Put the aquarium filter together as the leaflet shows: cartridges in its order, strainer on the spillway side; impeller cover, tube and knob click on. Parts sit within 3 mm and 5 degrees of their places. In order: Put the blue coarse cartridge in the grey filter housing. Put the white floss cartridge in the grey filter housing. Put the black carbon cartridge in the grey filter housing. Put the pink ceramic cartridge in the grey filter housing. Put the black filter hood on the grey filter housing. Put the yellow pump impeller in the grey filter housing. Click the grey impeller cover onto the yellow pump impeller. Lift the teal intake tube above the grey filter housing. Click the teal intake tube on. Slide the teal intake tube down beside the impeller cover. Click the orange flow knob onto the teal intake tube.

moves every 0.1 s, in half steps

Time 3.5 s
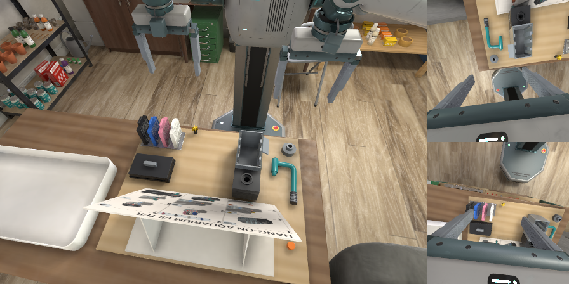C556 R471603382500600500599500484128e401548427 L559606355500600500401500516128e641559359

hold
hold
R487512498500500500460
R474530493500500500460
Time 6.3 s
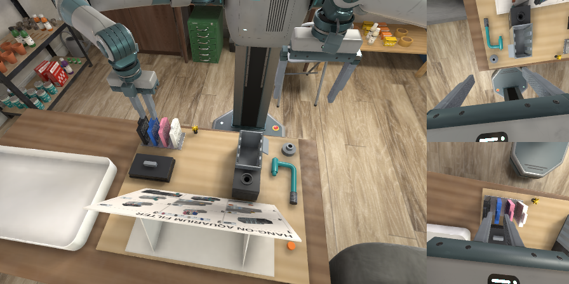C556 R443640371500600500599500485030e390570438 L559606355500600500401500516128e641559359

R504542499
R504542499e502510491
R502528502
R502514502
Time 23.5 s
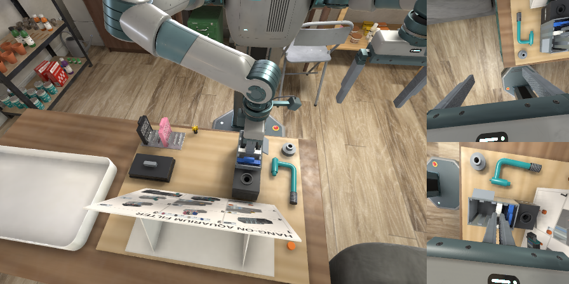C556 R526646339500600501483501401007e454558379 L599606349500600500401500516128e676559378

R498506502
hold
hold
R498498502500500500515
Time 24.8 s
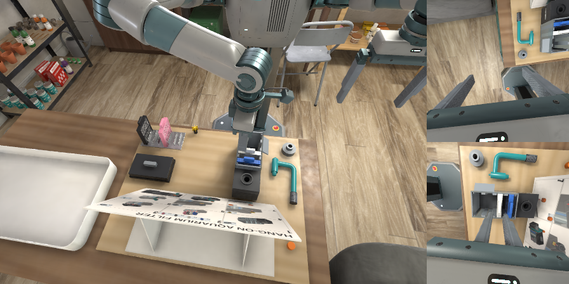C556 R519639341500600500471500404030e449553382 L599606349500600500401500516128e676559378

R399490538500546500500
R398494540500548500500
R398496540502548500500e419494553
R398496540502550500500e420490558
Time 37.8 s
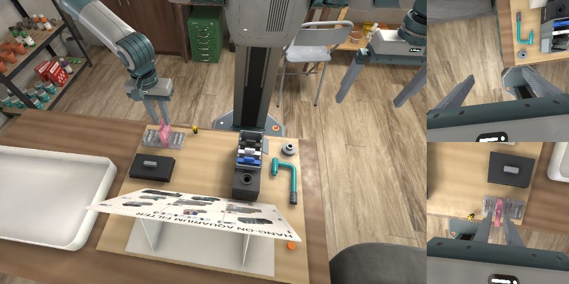C556 R453645369500600500401500515030e398553429 L599606349500600500401500516128e676559378

hold
hold
R500500502500500500470
hold
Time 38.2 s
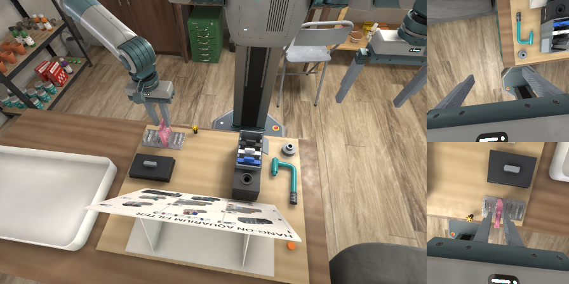C556 R453647369500600500401500515018e398554429 L599606349500600500401500516128e676559378

hold
hold
R500494502
R500474502
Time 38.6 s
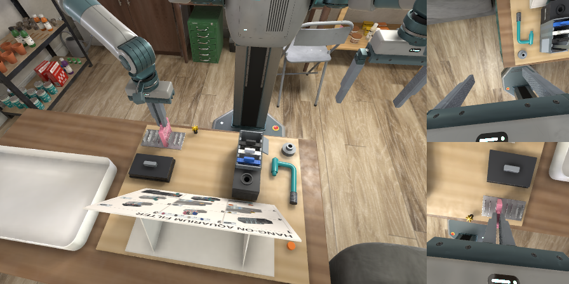C556 R453647369500600500401500515007e398554429 L599606349500600500401500516128e676559378

R500448502500498500500
R502420502500488500500
R505402503500476500500
R516408501500464500500e511460504
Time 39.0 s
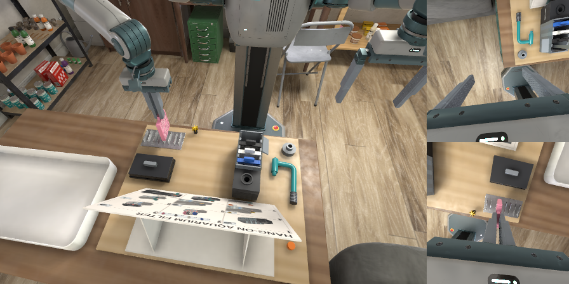C556 R454634369500600500400500507007e398550431 L599606349500600500401500516128e676559378

R532424496500458500500
R555448491500454500500
R577468487500452500500
R591480484500450500500
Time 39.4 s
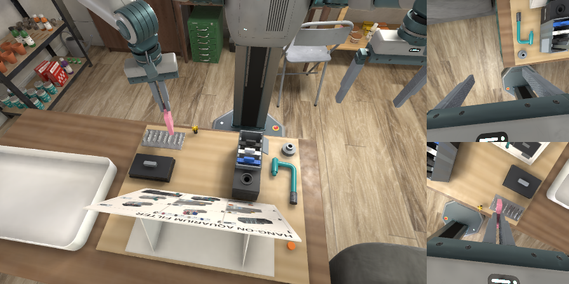C556 R463626367500600500402500481007e402545428 L599606349500600500401500516128e676559378

R597488483500450500500e554478430
R597488483500450500500e558480430
R597488485500450498500e560482433
R597486485500450498500e562486433
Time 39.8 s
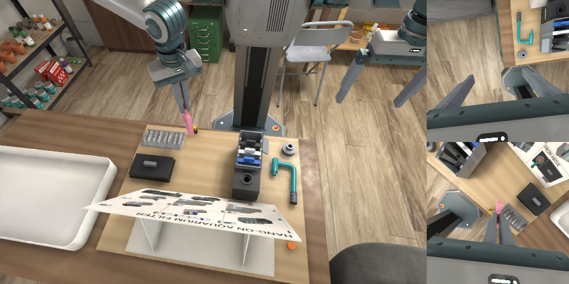C556 R478624364500600500411500454007e411541416 L599606349500600500401500516128e676559378

R597488483500450498500e563488435
R597488483500450500500
R595490484500450500500
R595488484500450500500
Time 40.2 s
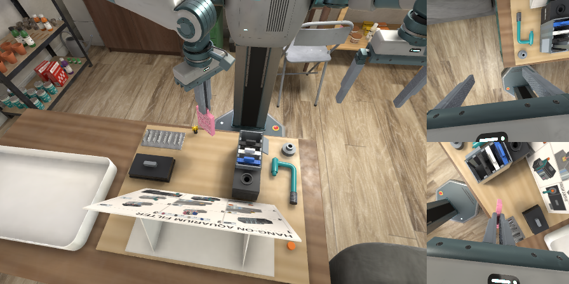C556 R494623361499600501428500431007e422539406 L599606349500600500401500516128e676559378

R595488484500452498500
R595488484500452498500
R595488486498450498500e575498447
R595488484498450498500e580500448
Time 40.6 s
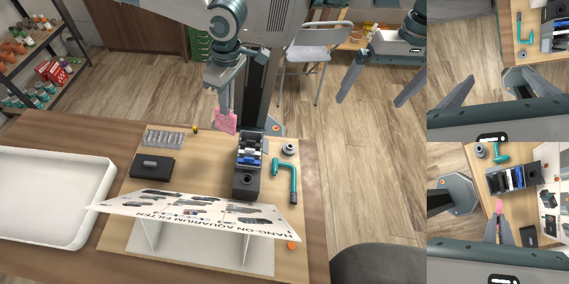C556 R510621358500600500450500413007e434538396 L599606349500600500401500516128e676559378

R595488486498450498500e580500452
R593490484500454500500
R585492486500456500500
R565502489500466500500
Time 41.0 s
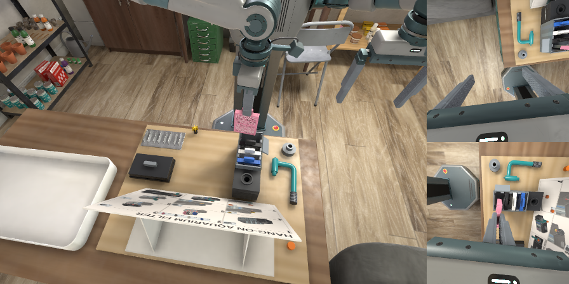C556 R525620355499600500475500403007e447538389 L599606349500600500401500516128e676559378

R544514494500476498500
R524514497500486498500
hold
hold
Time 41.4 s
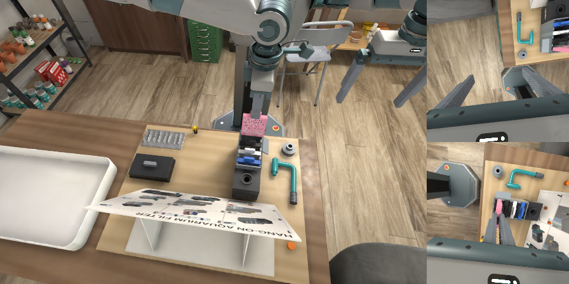C556 R530622354500600500483500401007e452540386 L599606349500600500401500516128e676559378

R499500504
hold
hold
R494510503
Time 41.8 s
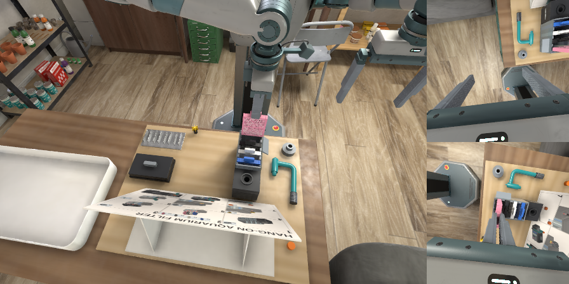C556 R530622354500600500483500401007e452540386 L599606349500600500401500516128e676559378

R493522503
R493536503
R494542503
R498556502
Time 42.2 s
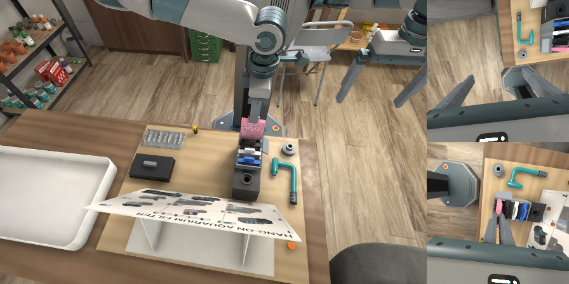C556 R529628354500600500483500401007e451543385 L599606349500600500401500516128e676559378

R498568502e503536485
R498580502e505542483
R498582502
R498572502
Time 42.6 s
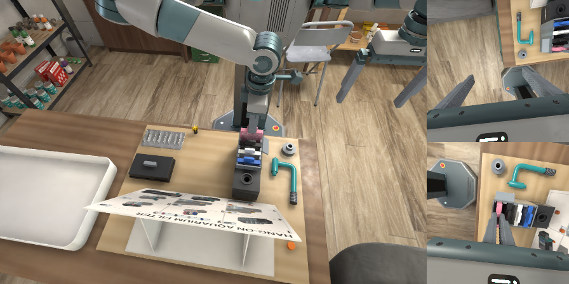C556 R529641354500600501483500401007e452549382 L599606349500600500401500516128e676559378

R498558502
R498534502
R499516504
hold
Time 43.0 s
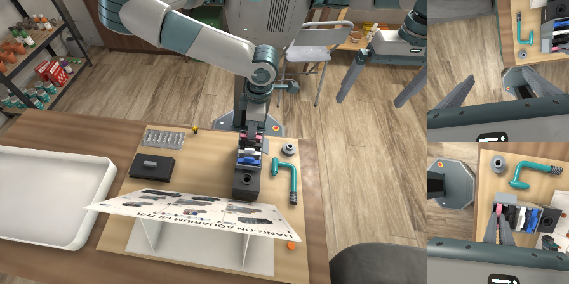C556 R529647354500600500483500401007e452554381 L599606349500600500401500516128e676559378

hold
R498500502
hold
R498500502500500500515
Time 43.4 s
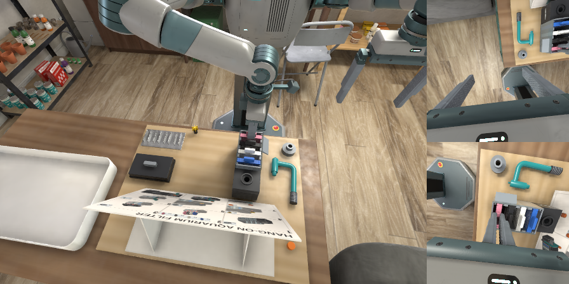C556 R529647354500600500483500401010e452554381 L599606349500600500401500516128e676559378

hold
hold
hold
R498486502
R498464502
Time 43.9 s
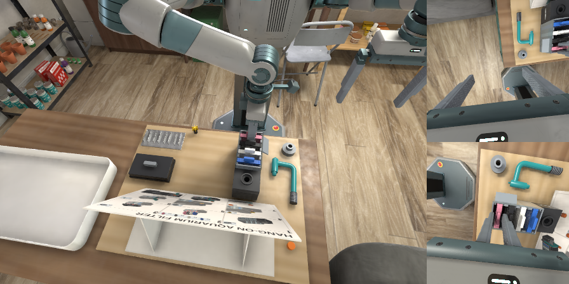C556 R529646354500600500483500401022e452554381 L599606349500600500401500516128e676559378

R484442499
R460430495
R427438490500500500514
R395460484e419486544
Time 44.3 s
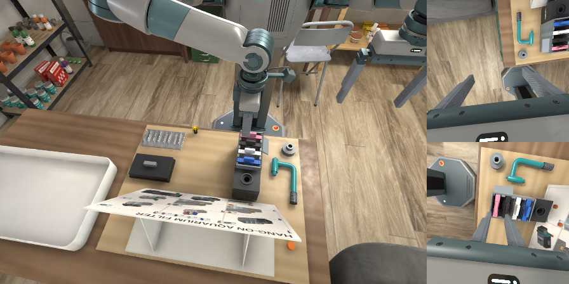C556 R522636353500600500483500401036e447549384 L599606349500600500401500516128e676559378

R376480479
R365494477
R363498476500498500500
R363498476
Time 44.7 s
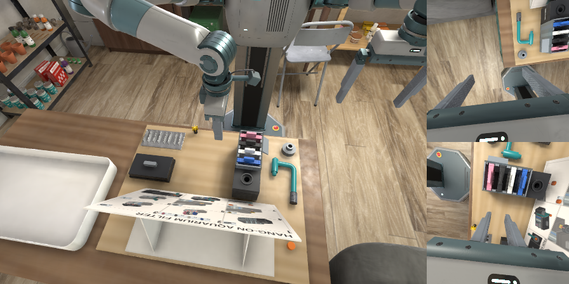C556 R500635349501600500484500401036e432550393 L599606349500600500401500516128e676559378

R363498478e423518554
R363498478e431516552
R365498477e437518551
R365498477e442518550
